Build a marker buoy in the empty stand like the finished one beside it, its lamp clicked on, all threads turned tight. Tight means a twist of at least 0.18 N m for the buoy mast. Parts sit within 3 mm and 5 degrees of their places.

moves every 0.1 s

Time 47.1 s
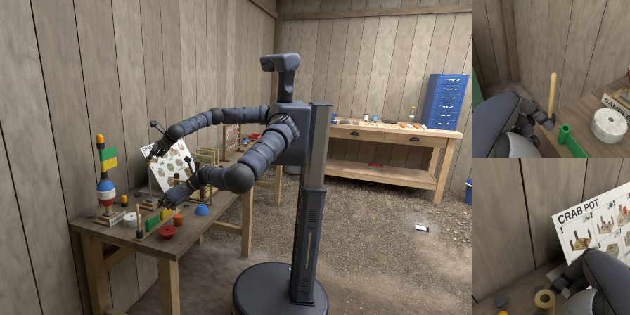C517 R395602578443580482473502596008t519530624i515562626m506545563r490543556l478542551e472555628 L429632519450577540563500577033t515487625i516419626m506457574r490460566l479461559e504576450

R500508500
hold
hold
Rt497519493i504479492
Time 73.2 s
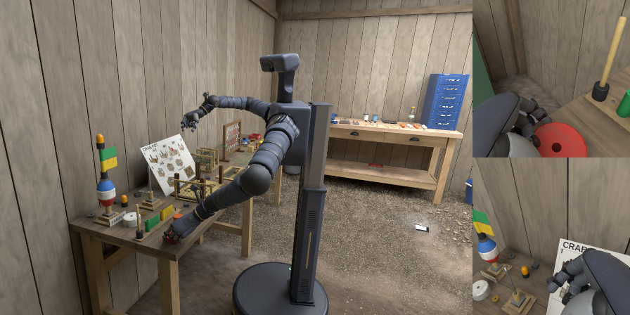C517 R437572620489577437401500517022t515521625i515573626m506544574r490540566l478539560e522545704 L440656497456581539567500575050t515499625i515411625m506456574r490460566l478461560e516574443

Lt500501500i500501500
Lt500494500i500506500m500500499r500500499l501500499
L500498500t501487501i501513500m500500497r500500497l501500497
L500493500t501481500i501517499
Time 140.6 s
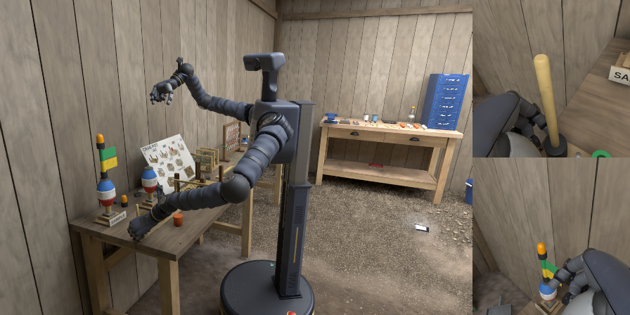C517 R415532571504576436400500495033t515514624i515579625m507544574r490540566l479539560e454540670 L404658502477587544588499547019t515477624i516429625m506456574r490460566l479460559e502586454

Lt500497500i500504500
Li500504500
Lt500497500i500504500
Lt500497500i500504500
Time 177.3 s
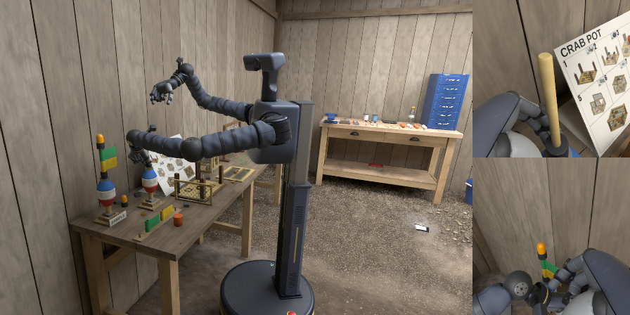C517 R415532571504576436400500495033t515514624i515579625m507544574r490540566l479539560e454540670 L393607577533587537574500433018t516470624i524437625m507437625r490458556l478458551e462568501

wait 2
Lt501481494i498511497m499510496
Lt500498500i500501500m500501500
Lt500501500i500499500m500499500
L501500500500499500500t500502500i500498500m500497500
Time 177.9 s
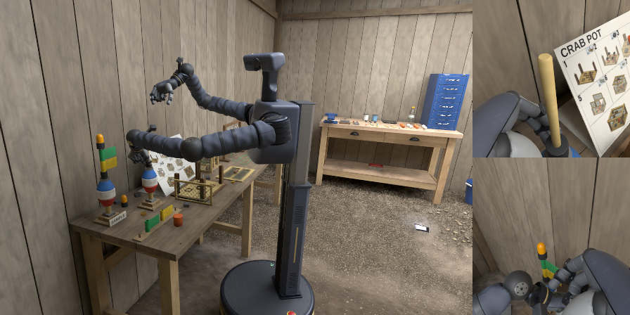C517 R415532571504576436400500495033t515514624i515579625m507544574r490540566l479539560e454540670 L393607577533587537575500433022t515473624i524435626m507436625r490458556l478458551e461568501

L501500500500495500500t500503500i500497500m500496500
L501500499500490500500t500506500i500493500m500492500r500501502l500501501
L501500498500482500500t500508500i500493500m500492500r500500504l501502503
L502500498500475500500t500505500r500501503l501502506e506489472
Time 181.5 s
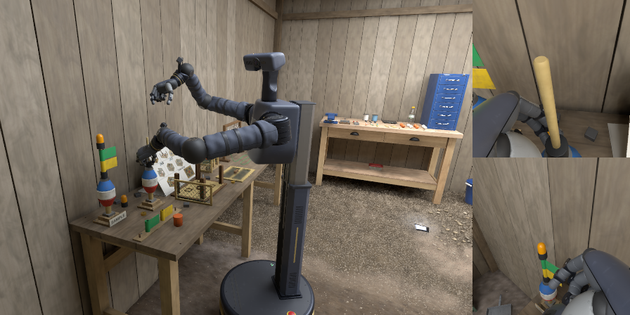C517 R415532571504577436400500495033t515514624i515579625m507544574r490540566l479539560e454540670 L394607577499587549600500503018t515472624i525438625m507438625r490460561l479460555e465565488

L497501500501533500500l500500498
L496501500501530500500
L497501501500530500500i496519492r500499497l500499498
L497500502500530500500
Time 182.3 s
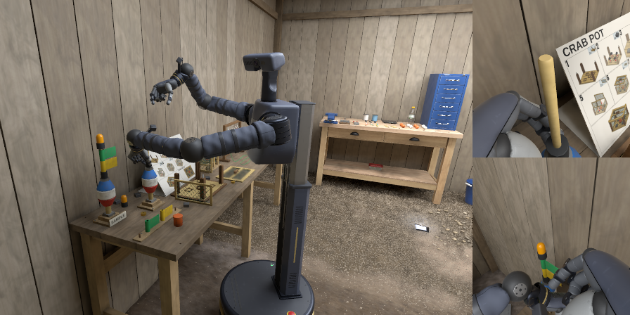C517 R414532571504576436400500495033t515514624i515579625m507544574r490540566l479539560e454540670 L393607577533587537575500434018t515471624i525438626m508438625r490459557l478458552e462568500

L501500500r500499499l500500499
L500500500500500500500
L500500500
hold
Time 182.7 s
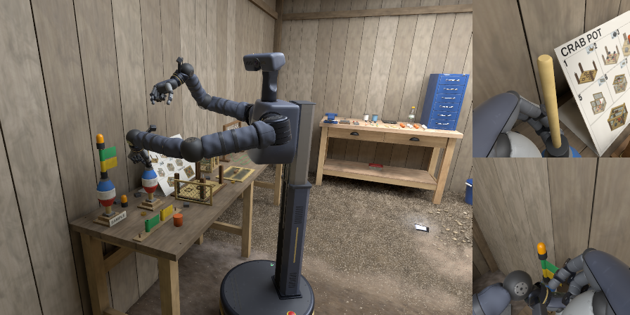C517 R415532571504576436400500495033t515514624i515579625m507544574r490540566l479539560e454540670 L393607577533587537575500433018t515471624i525438626m508438625r490458556l478458551e462568501

hold
Lt502481494i498510497m498509496
Lt500500501i500501500m500501500
Lt500501500i500499500m500498500
Lt500502500i500497500m501497500
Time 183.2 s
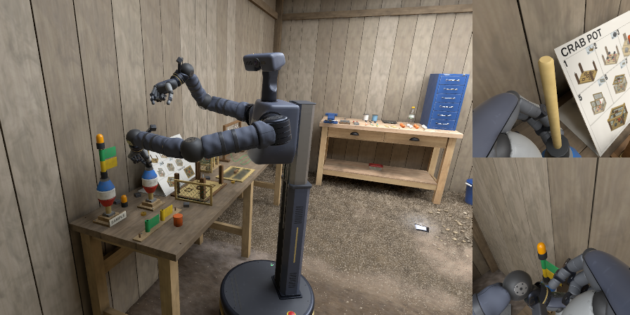C517 R415532571504576436400500495033t515514624i515579625m507544574r490540566l479539560e454540670 L393607577533587537575500433022t515474625i525436626m508437625r490458556l478458551e462568500

L501501500500496500500t500502499i500496500m501496500
L501500500500490500500t500507499i500491499m500492500r500501502l500501501
L501500498500481500500t500507500i499491499m499489500r500502506l501502505
L502499498500474500500t500504501i499494500m498493500r500500505l501501504e506488471
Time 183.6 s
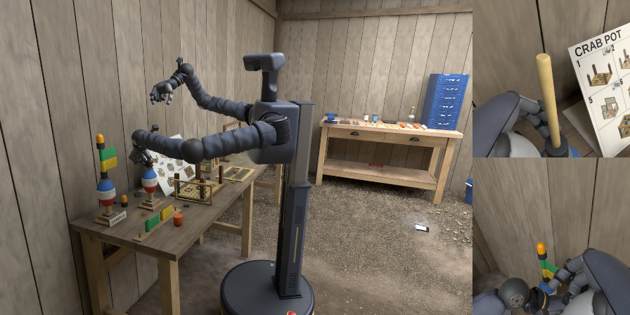C517 R415532571504576436400501495033t515514624i515579625m507544574r490540566l479539560e454540670 L393607577525587543586499450038t515480624i525427625m508427625r490459559l478460553e463568495

L504499498500471500500i499498500r500501503l501502504
L504500499500470500500m499501500r500500502l500501504e505491482
L504500500500469499500r500500502l500501504e504504491
L503500500501468499500r500500502l500499503
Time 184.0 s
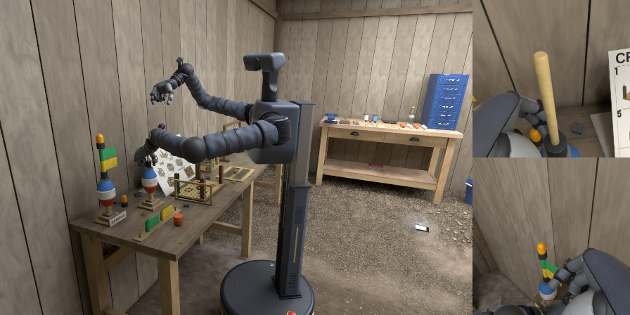C517 R415532571504576436400500495033t515514624i515579625m507544574r490540566l479539560e454540670 L394607577505587549600499491038t515480625i524427625m506427625r490459563l478461558e465564486

L502499500500466500500r500500502l501500502
L502499501500463501500r500500502
L503499502500459501500r500500502
L503500502500458500500e490504536
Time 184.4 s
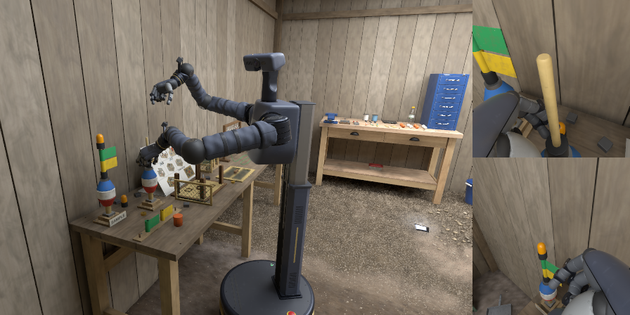C517 R415532571504577436400500495033t515514624i515579625m507544574r490540566l479539560e454540670 L394607577478587545589500545038t515480625i524427625m506427625r490459565l479461560e464567492

L503500503500458500500r500500501
L502500502499464500500
L502500502499473500500
L501500501500484499500
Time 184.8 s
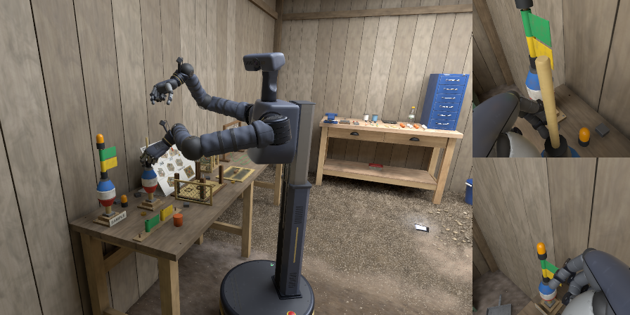C517 R415532571504576436400500495033t515514624i515579625m507544574r490540566l479539560e454540670 L394607577460586530560500580038t515480625i524427625m506427625r490459565l479461560e460568508

L501501500500493499500
hold
L500500499
Lt500497500i500501500m500502500
Lt500494500i500505500m500505500
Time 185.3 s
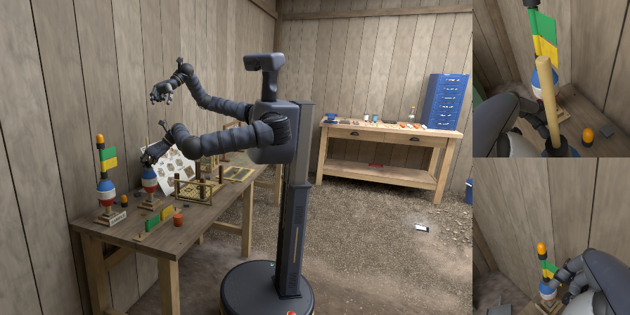C517 R415532571504577436400500495033t515514624i515579625m507544574r490540566l479539560e454540670 L394607577459587528557500582037t515480625i524427625m506427625r490459565l479461560e460569510

L499500500t500494500
Lt500494500i500505500m500505500
Lt500494500i500505500m500505500
Lt500494499i500505500m500505500
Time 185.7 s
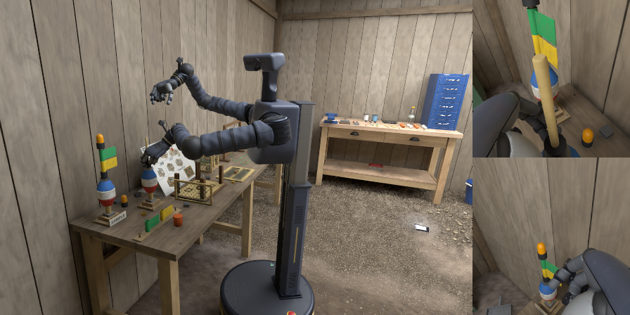C517 R415532571504576436400500495033t515514624i515579625m507544574r490540566l479539560e454540670 L394607577459587528557500582024t515473625i524433625m506433625r490459565l479461560e460569511

Lt500499499i500505500m500505500
Lt501490497i499504499m500504498
Lt502475492i498510497m499510496r500500498l500500498
L500500500500503500500t504462484i497515494m499515493r500500497
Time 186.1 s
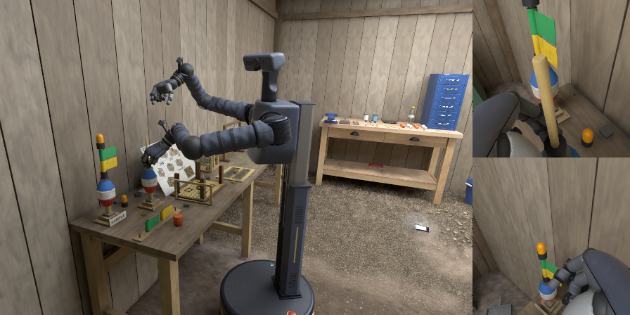C517 R415532571504576436400500495033t515514624i515579625m507544574r490540566l479539560e454540670 L394607577459587528557500582021t515471624i524435625m506436625r490459565l479461559e460569511

L500500499500508500500t505462483i498517493m499516492l501500497e500496489
L500500498500516500500i498518493m499518492r500500497l501499497
L499500498500524500500r499500497
L497500498500532500500l500500497
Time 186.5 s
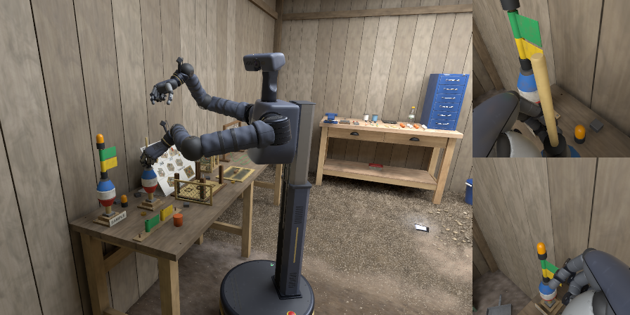C517 R415532571504576436400500495033t515514624i515579625m507544574r490540566l479539560e454540670 L394607577467587536574500568019t515470624i524436625m505436625r490459561l479460556e461568503

L497500498501538500500r500500497l500500498e509495460
L497501498501542500500
L497501499500543499500r500499497l500499498
L496501499500539500500e504488483
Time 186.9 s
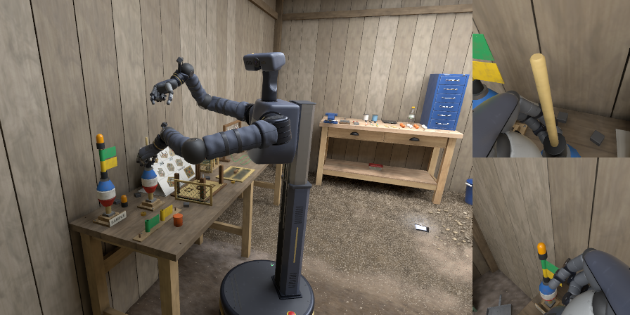C517 R415532571504577436400500495033t515514624i515579625m507544574r490540566l479539560e454540670 L394607577493587548599499515019t515470624i524436625m505435625r490459558l479460553e465565488

L496501500501534500500e501488492
L496501499501530500500t504464483r500499499l500499499
L497501500501529499500
L497501501500530499500
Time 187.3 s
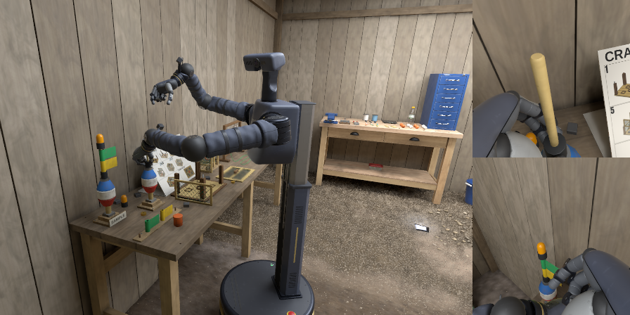C517 R415532571504576436400500495033t515514624i515579625m507544574r490540566l479539560e454540670 L393607577516587547595499469019t515469624i524436625m505435625r490458557l478459552e465563488

L497501502500530500500r499499499l500499499
L498501502501527500500
L499501502501521500500
L500500501500512500500
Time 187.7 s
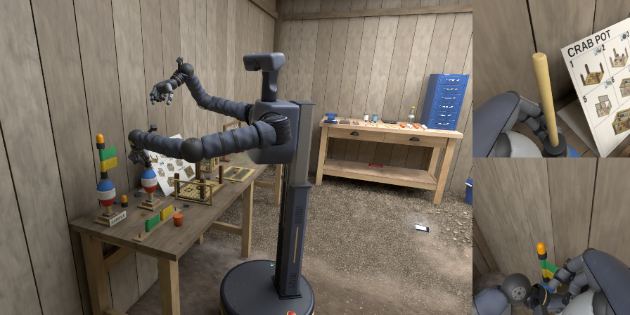C517 R415532571504576436400500495033t515514624i515579625m507544574r490540566l479539560e454540670 L393607577532586539577500436019t515469624i524436625m505436625r489457556l478458551e462568499

L501500500
hold
hold
Lt502474490i498513496m500513495
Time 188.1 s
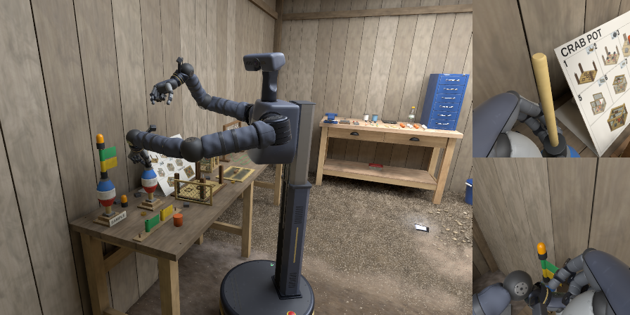C517 R415532571504577436400500495033t515514624i515579625m507544574r490540566l479539560e454540670 L393607577533587537575500433019t515469624i524436625m505435625r489457556l478458551e461568501

Lt501492498i499504499m500504499
Lt500501500i500499500m500499500
Lt500502500i500498500m500497500
L500500500500496500500t500503500i500497500m500496500
L501500499500490500500t500504500i500496500m500495500
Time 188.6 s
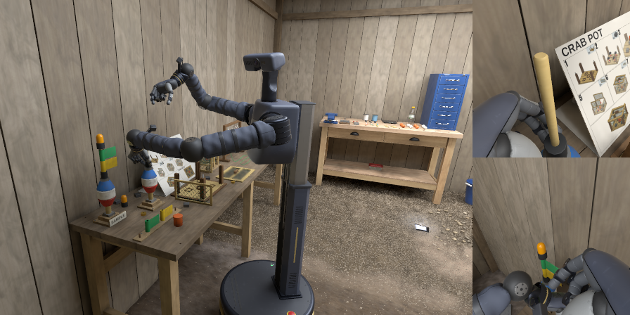C517 R415532571504576436400500495033t515514624i515579625m507544574r490540566l479539560e454540670 L393607577533587538576500435024t515472624i524433625m505433625r489457556l478458551e462568500

L502500498500481500500t500509500i500492500m500494500r501502503l500500503
L502499498500474500500t500507500i500495500m501495500r500502506l501502505
L503499498500472500500t500504500r500501505l501502506
L504500499500471500500r500500503l501501503
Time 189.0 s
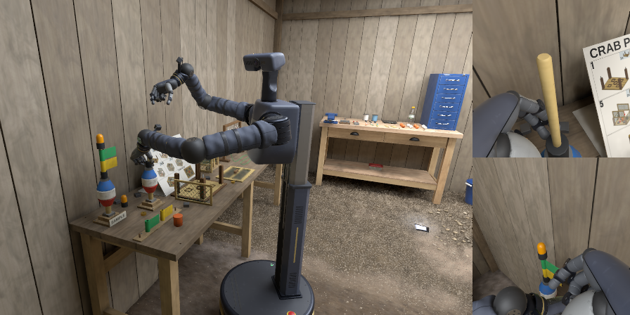C517 R415532571504576436400500495033t515514624i515579625m507544574r490540566l479539560e454540670 L393607576518587546593499464038t515480624i524427625m506427625r490459561l478460556e464565489

L504500500500470500500r500500502l500500502e504498489
L503499501500468500500r500500502l500500502e502507498
L502500500500466500500r500500502
L502499501500464500500r500500502
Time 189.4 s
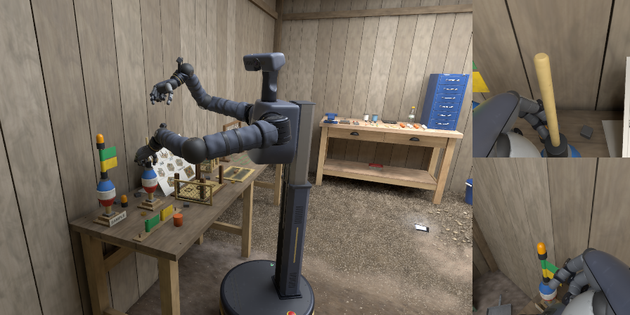C517 R415532571504576436400501495033t515514624i515579625m507544574r490540566l479539560e454540670 L394607577496587549600500509038t515480624i524427625m506427625r490459563l478460558e465565487

L503500501501460500500r500500502
L503500502500458501500l501501501e490504535
L502499503500458500500r500500502
L502499502499463500500
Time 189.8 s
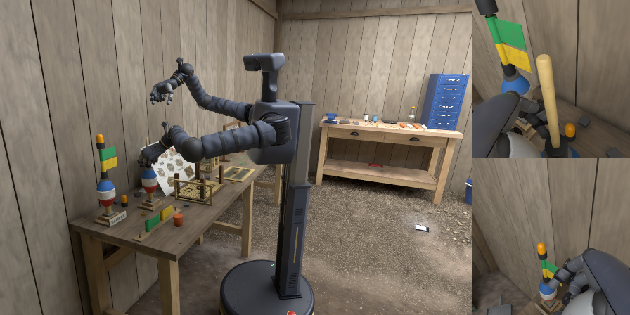C517 R415532571504577436400500495033t515514624i515579625m507544574r490540566l479539560e454540670 L394607577469586539578500563038t515480624i524427625m506427625r490459565l479461559e462567500

L502500502499471500500
L501501501499482500500
L501501500500492499500
hold
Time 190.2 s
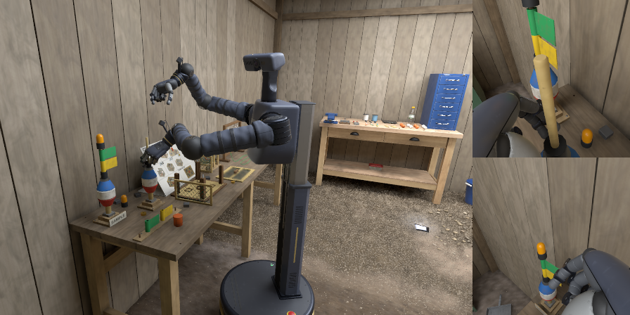C517 R415532571504576436400500495033t515514624i515579625m507544574r490540566l479539560e454540670 L394607577459587528557500582038t515480624i524427625m506427625r490459566l479461560e460569511

hold
Lt500499500i500501500
Lt500495500i500505500m500505500
hold
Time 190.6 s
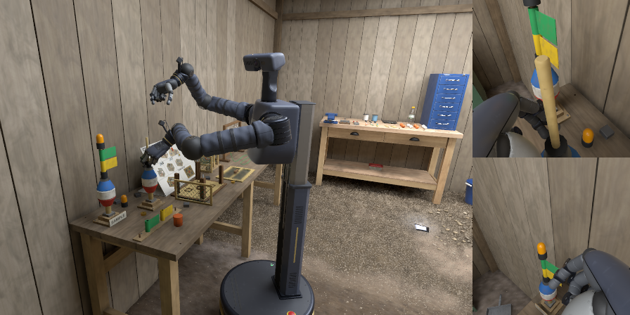C517 R415532571504576436400500495033t515514624i515579625m507544574r490540566l479539560e454540670 L394607577459587528557500582036t515479624i524428625m506427625r490459566l479461560e460569511

Lt500495500i500505500
Lt500496500i500505500m500505500
Lt500496500i500505500m500505500
Lt500496500i500505500
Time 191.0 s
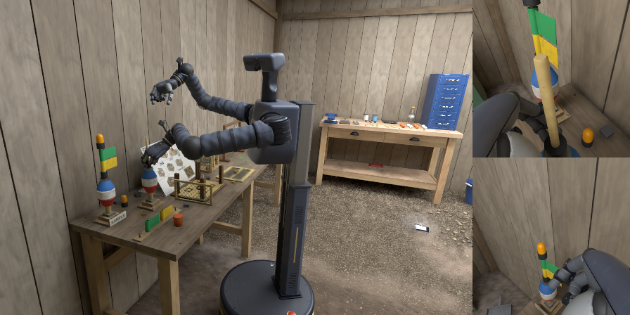C517 R415532571504576436400500495033t515514624i515579625m507544574r490540566l479539560e454540670 L394607577459587528557500582024t515474625i524434626m506434625r490459566l479461560e460569511

Lt500501500i500501500m500505500
L500500500500501500500m500505500
L500500499500505500500t500497499i499502499m500500499e500496493
L500500499500510500500t501481495i498509497m500505497r500500498l500500499
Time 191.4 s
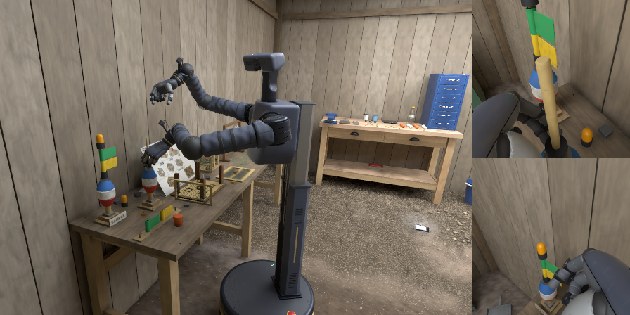C517 R415532571504576436400500495033t515514624i515579625m507544574r490540566l479539560e454540670 L394607577460587529559500581023t515475625i524436625m506437626r490459566l479461560e460568509

L499500498500518500500t502470490i498514496m500509495r500500497l500500497
L498500498500526500500m500511495l501500497
L497500497500534500500t503471489i498515495m500513495r500500497e507496461
L497500498501540500500t503470488i497516494m499514494r500500497l501499497
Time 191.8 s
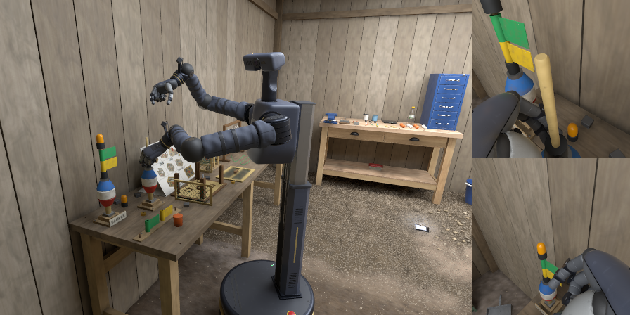C517 R415532571504576436400500495033t515514624i515579625m507544574r490540566l479539560e454540670 L394607577476587543588500548019t515471624i524437625m507436625r490460563l479461557e463567493

L497500498500543500500t504467486i497518493m499516493
L497501499500543500500t504464484i497519493m499517492r500500497e507491475
L497501500501538500500r500500497l500500498e503485485
L497501500501532500500l500500498
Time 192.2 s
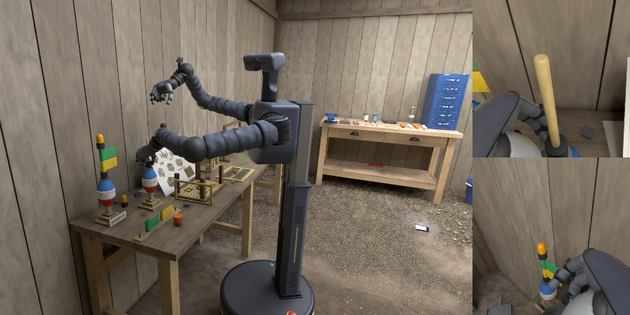C517 R415532571504577436400500495033t515514624i515579625m507544574r490540566l479539560e454540670 L394607577501587549600500498019t515471624i524437625m507436625r490460560l479460554e465563486

L497500500500529500500r500499497l500500498
L497500501500529499500
L497500502500530500500
L497500502501529500500t505465484r500499499l500499499
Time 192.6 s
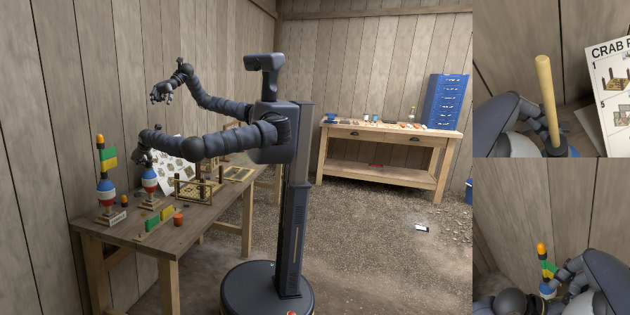C517 R415532571504577436400500495033t515514624i515579625m507544574r490540566l479539560e454540670 L393607577522587544590499456019t515471624i524437625m507436625r490459557l479460552e464565491

L498500502501526500500
L500500501501519500500
L501500501500510501500i497520492m498518491r499499499l500499499
hold
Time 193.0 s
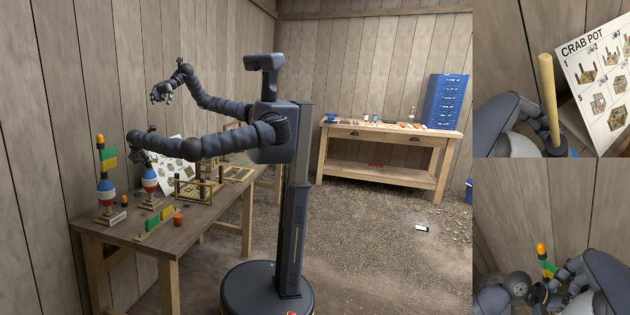C517 R414532571504576436400500495033t515514624i515579625m507544574r490540566l479539560e454540670 L393607577534587537574500433019t515470624i524437626m506436625r490458556l478459551e462568500

L501500500500500500500
hold
Lt503480493i497511496m501510496
Lt501498500i499501500m501501500
Lt500501500i500498500m500499500
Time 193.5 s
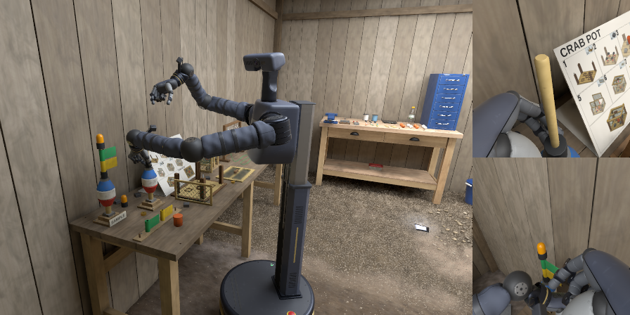C517 R415532571504576436400500495033t515514624i515579625m507544574r490540566l479539560e454540670 L393607577534587537574500433020t514471624i525436626m506436625r490457556l478458551e462568500

Lt500502500i500497500m499497500
L500500500500498500500t500503500i500497500m499496500
L500500500500494500500t500507500i500493500m500492500r500501502l500501501
L501500499500487500500t501508500i499493500m501493500r500501504l500501503
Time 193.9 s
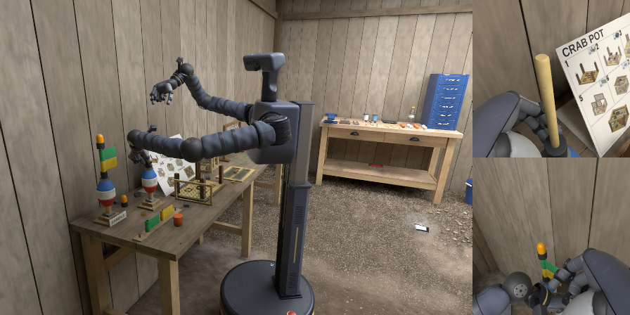C517 R415532571504576436400501495033t515514624i515579625m507544574r490540566l479539560e454540670 L393607577532587538577500436028t514475624i525432626m505432625r490458556l478458551e462568499

L502500498499478500500t501505500l501502506
L503499497500472500500r500501506l500501504e506484470
L503499498500471500500e505484477
L504500500500471500500m501500500r500500503l500500502e504494486
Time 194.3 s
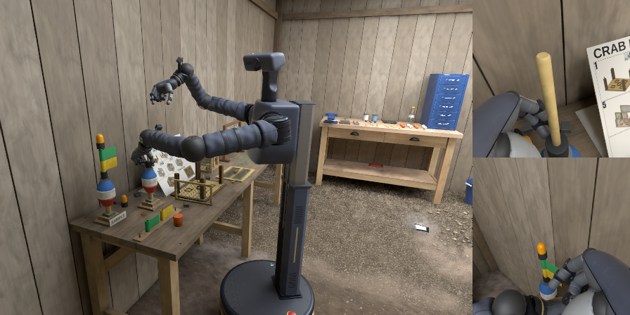C517 R415532571504576436400500495033t515514624i515579625m507544574r490540566l479539560e454540670 L393607576516587547595499468038t515480624i524427626m506427625r490459562l478460556e465563488

L504500501500469500500r500500502e503504494
L502500500501467500500r500500502
L502499500501465500500l501500502
L503499501500462500500r500500502
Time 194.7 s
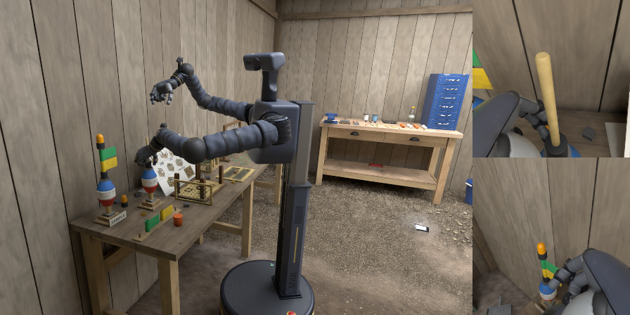C517 R415532571504576436400500495033t515514624i515579625m507544574r490540566l479539560e454540670 L394607577493587549599499514038t515480624i524427626m507427625r490459565l478460558e465565487

L503499501500458500500
L502499502500457500500l500501501e489503540
L502500503499459500500
L502500503499467500500
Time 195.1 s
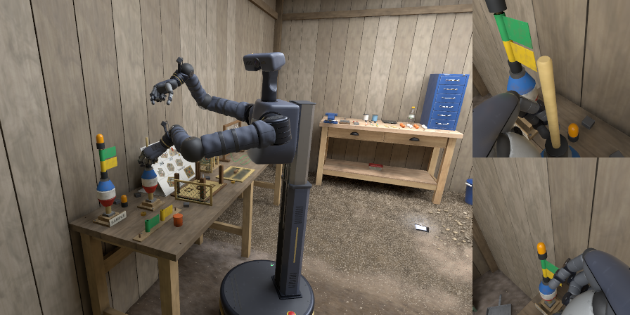C517 R415532571504577436400500495033t515514624i515579625m507544574r490540566l479539560e454540670 L394607577466586537574500568038t515480624i524427626m507427625r490459566l478461559e461567502

L502501502499476500500
L501501500500486500500
L501500499
hold
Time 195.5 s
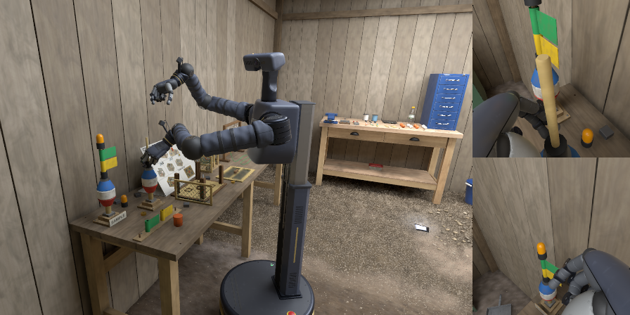C517 R415532571504576436400500495033t515514624i515579625m507544574r490540566l479539560e454540670 L394607577458586528556500583038t515480624i524427626m507427625r490459566l478461559e460569511

hold
L500500500499500499500t500496500i500505499m500504500
L499500500t500495500i500506499
Li500506500m500504500
